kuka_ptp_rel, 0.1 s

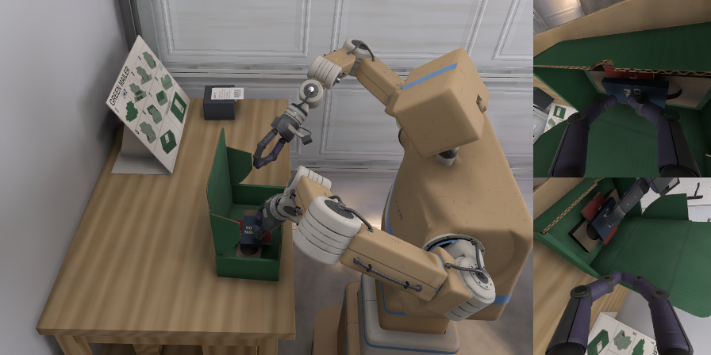R joints 107 59 -84 128 -48 -6 111, 460 -152 985, 55 62 -56, 34 44 83, 0, tips 0 -8 146, 0 5 146. L joints 124 6 -114 106 -43 -7 98, 450 -24 886, 42 -40 -81, 17 92 -36, 13, tips 0 15 146, 0 -15 147. Torso joints 366. Base. Camera 352 833 1825, 6 -74 -67, -100 -9 1

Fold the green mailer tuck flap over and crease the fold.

R: PTP_REL {A1 2.07, A2 -0.48, A3 0.76, A4 1.96, A5 -1.88, A6 -2.05, A7 -3.34}
R: GRIP(0.3)
L: GRIP(21.4)
